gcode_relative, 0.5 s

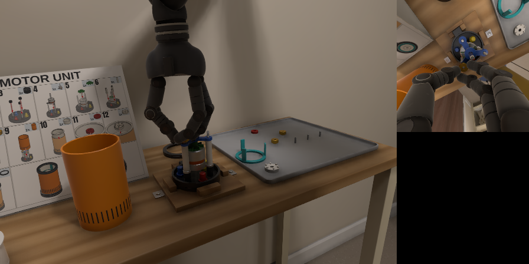R 540 -13 136, 0 0 -100, -83 -56 1, 1, tips 0 -16 174, 15 17 177, -15 -3 172. Base. Camera 163 308 307, 68 -66 -32, -71 -70 -7

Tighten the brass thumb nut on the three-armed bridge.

G91 G1 X6.5 Y1.4 Z0.1 A-0.2 B-0.7 C-47.2 S0.0
M100 (thumb) 0.0 -8.5 5.8
M100 (index) 0.0 5.3 2.9
M100 (middle) 0.0 6.8 4.3
